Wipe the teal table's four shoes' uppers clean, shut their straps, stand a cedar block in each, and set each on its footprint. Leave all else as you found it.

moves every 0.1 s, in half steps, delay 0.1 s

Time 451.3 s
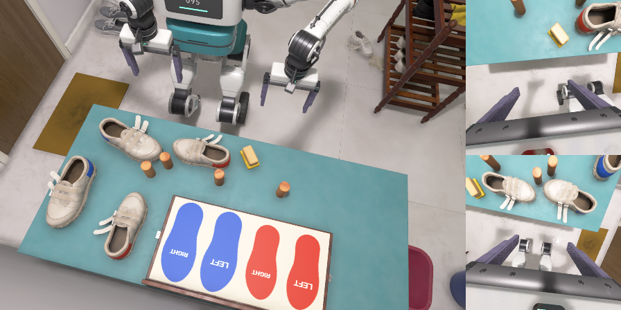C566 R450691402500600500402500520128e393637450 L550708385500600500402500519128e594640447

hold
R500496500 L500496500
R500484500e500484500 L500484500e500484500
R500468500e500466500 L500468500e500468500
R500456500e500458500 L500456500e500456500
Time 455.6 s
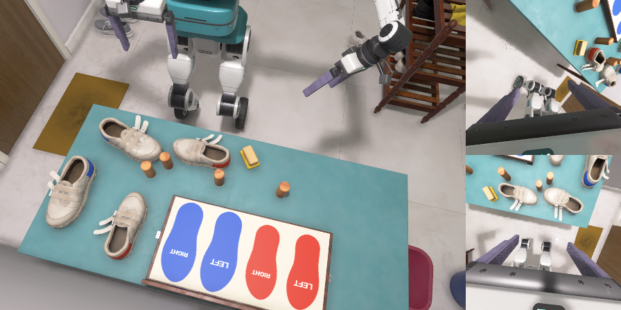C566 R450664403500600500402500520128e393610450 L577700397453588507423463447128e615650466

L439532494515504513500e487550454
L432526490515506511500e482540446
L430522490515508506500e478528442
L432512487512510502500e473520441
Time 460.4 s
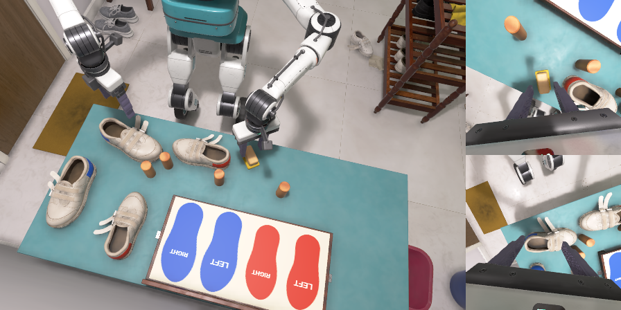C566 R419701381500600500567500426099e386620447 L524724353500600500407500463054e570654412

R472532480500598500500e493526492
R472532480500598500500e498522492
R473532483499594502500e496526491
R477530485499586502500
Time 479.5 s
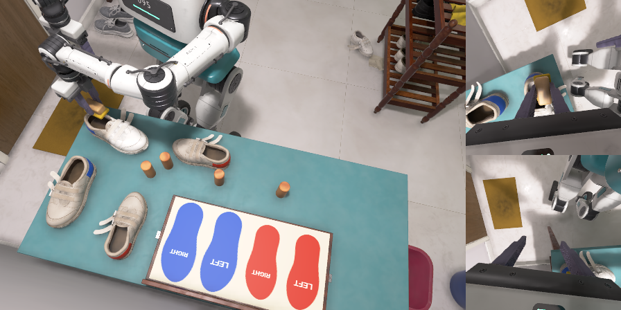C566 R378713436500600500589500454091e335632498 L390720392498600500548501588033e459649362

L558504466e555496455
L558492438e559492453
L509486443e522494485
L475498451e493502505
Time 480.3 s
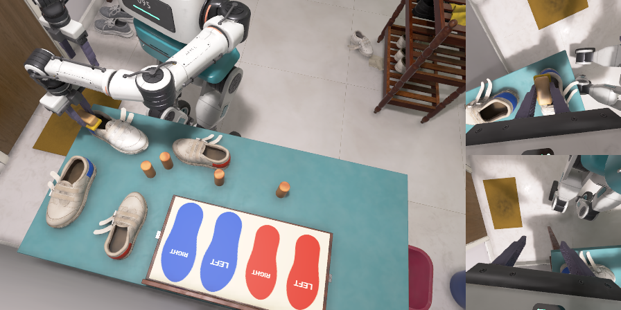C566 R378713437500600500589500454091e335632497 L385720381500600501548499588033e457650363

L554506473e551496453
L518506487
L451508525
L486508513
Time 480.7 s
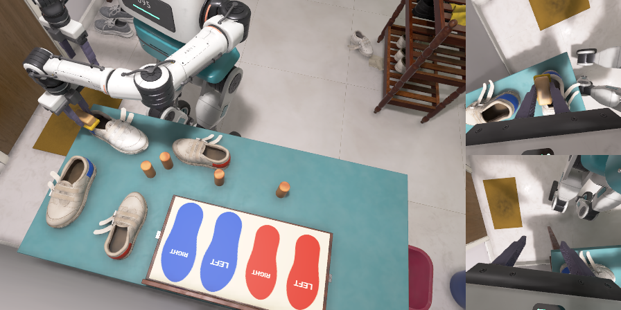C566 R378713436500600500589500454091e335632497 L384720381498600501548500588033e457650363

L553506475
L518506487
L450508527
L484508512e482496515
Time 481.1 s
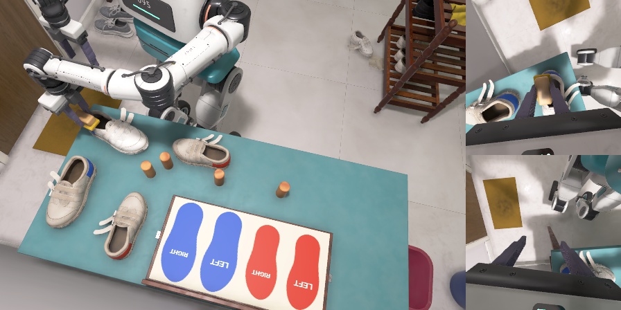C566 R378713436500600500589500454091e335632497 L384720381498600501548500588033e457651363

L554506473e553490454
L521506487
L453508526
L483508514
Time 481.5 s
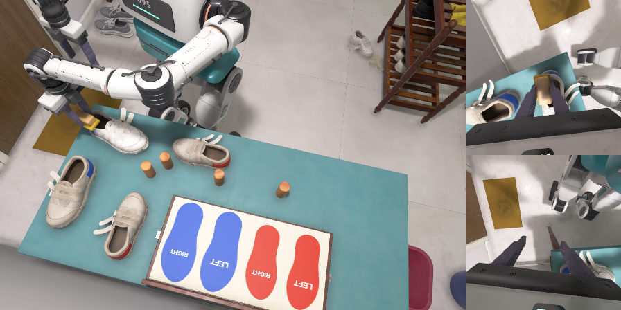C566 R378713436500600500589500454091e335632497 L384720381498600501548500588033e457650363

L561506470
L571506459e563496446
L533510482
L507510499
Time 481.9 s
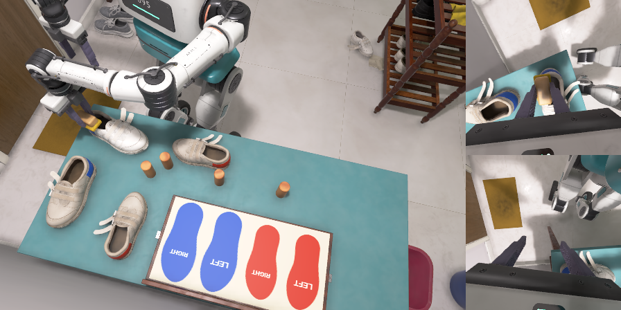C566 R378713437500600500589500454091e335632498 L387719380498600500548501588033e462650360

hold
R500500496500498500500 L504508500
R508498482500492500500 L504492500
R517496461500484500500 L508470498
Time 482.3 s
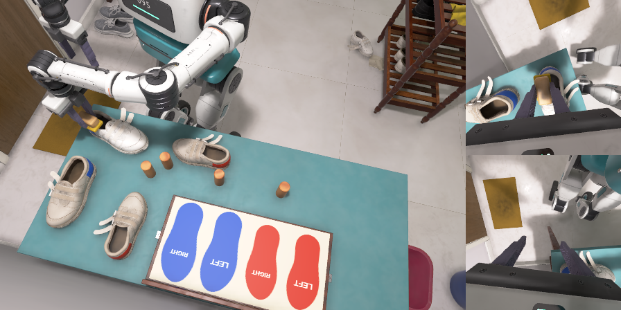C566 R378713437500600500589500454091e335632497 L388719379499600500548500588033e462650359

R533494429500472500500 L530444487503506502500
R547492405500462500500 L561436472508514507500
R554490391500456500500e533474372 L588458458511518509500
R556490387500454500500e541482378 L605484451512522507500
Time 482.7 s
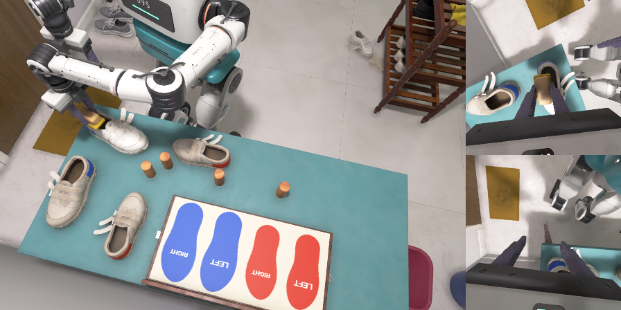C566 R384712423500600500596500472091e338628479 L395710376497600502552499585033e470646355

R554490388498454499500e547496387 L613500449511524509500
R554492388498454499500e551504396 L616504448512526511500
R552494387498454499500 L616506448512526511500
R552496387498454499500 L613506449512524511500e633520499
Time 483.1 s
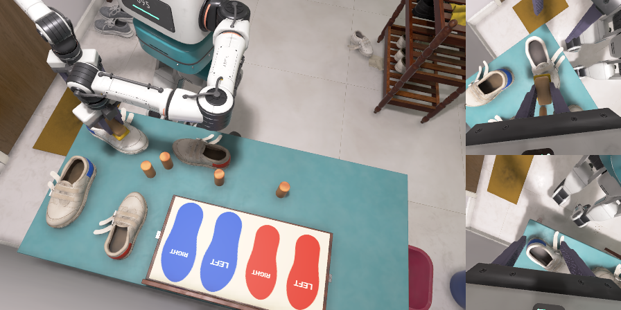C566 R396710398500600501600500507091e348626453 L419708365490599512566498575033e499649345

R552496387498454499500 L608506450510522510500e627514511
R551496389497454501500 L600502453508522511500
R546504397497458501500 L577502465507516508500
R538516411497464501500 L548504479504510505500
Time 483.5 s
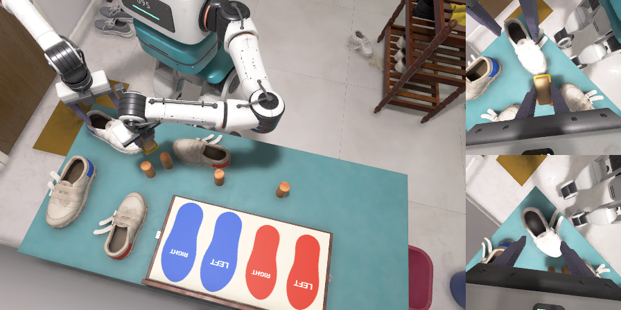C566 R408709374500600501591499541091e364631433 L442709354484596521578500562033e527653347

R520526445497478501500 L521502491
R503530479
R495520497
R497508501
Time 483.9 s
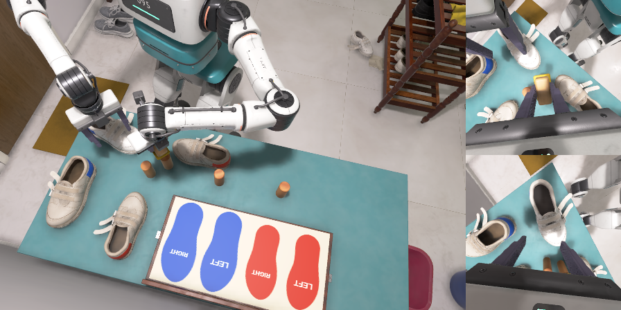C566 R414714361500600501583500556091e374637424 L449709352483596524581500558033e534655349

R498502499498500499500
hold
B500500501
B500500507
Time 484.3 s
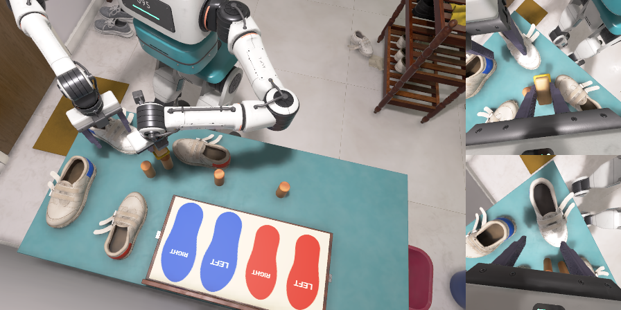C566 R413715361500600500583500556091e373638424 L449709352483596523581500559033e534655349

B500500517
B500500530
L503500499 B500500542
R503500499 B500500552
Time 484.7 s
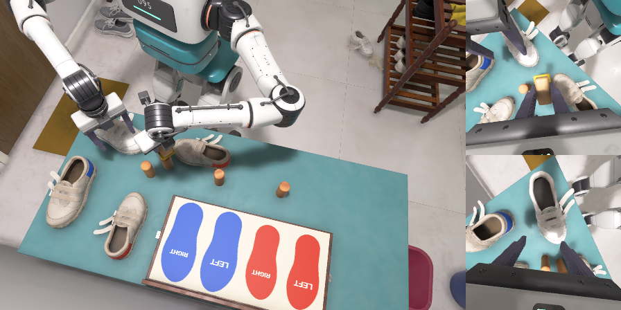C566 R417715360500600500581500559091e375638420 L453709351482596523579500561033e539655352

L503500499 B500500560
B500500567
B500500573
B500500576
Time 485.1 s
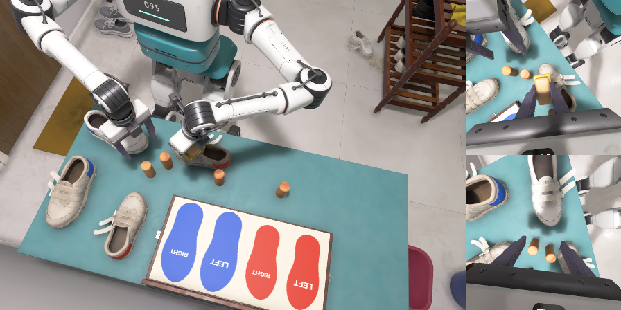C566 R439715352500600500568500573091e385638405 L476709351478596519566500575033e559655367

B500500577
B500500575
B500500571
B500500566
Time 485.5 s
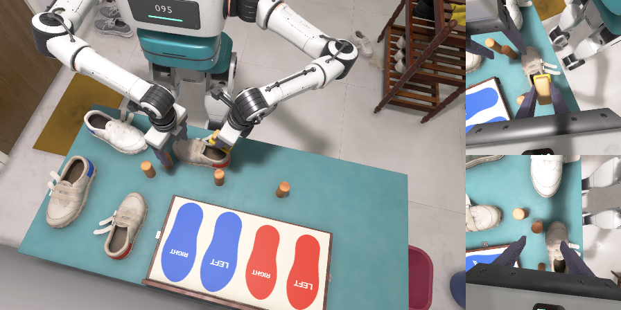C566 R466715349500600500550500587091e402638388 L502709356474596513547500588033e579655392

B500500559
B500500550
B500500539
B500500527
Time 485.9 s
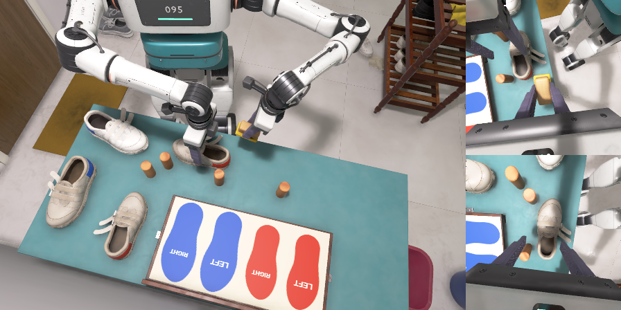C566 R487715351500600500533500594091e417638378 L522709365472596508530500595033e591655413

R498500499 L498498499 B500500515
R497500498
L498500499
hold
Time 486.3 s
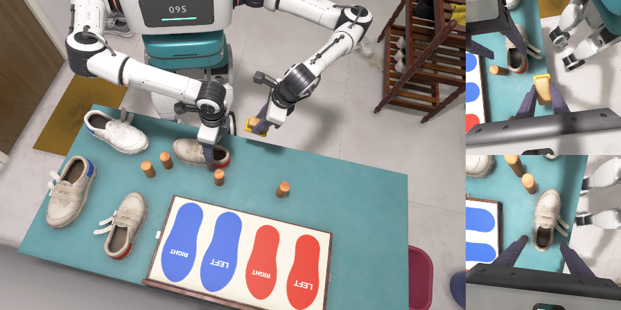C566 R493715352500600500528500596091e422638375 L527709368472596507525500597033e594655420

hold
hold
R500516500
R502534501
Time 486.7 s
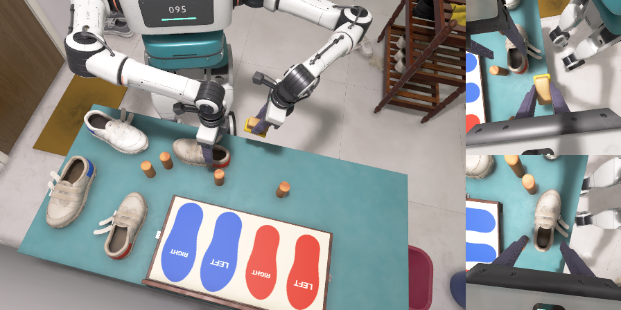C566 R493715352500600500528500596091e422638375 L527709368472596507525500597033e593655420

R502556501
R503570499
R501572498
R500564500
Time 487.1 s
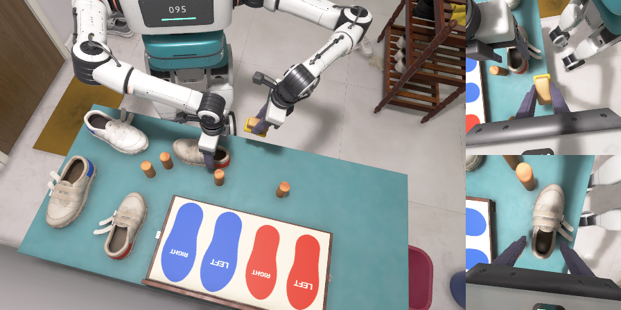C566 R493728352500600500528500596091e423643374 L527709368472596507525500597033e593655420

R499546502
R500526500
R500512500
R500504500
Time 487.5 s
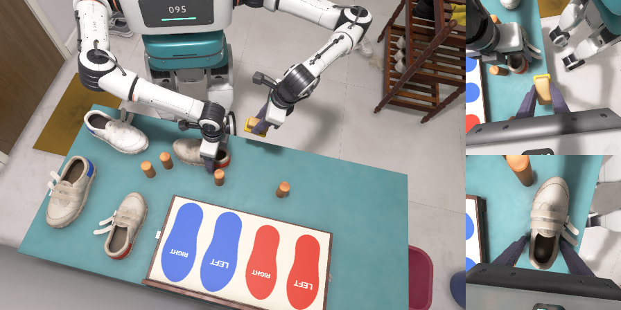C566 R493737352500600500528500596091e424649374 L527709368472596507525500597033e593655420

hold
R500498500500500500460
R500498500500500500460
R500500500500500500460
hold
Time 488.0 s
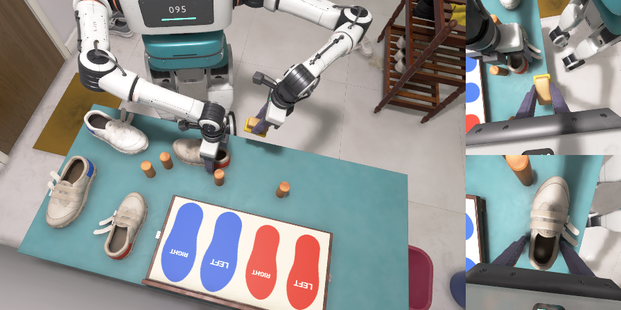C566 R493737352500600500528500596087e424649374 L527709368472596507525500597033e593655420

R500500500500500500460
R500500500499500502490
R500500500499500502490
R500500500500500500490
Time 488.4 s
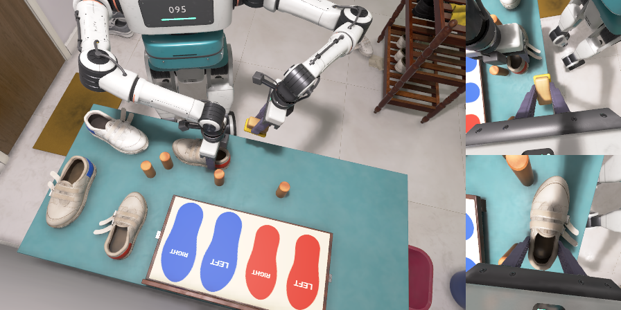C566 R493737352500600500528500596068e424649374 L527709368472596507525500597033e593655420

hold
hold
hold
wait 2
R500480500
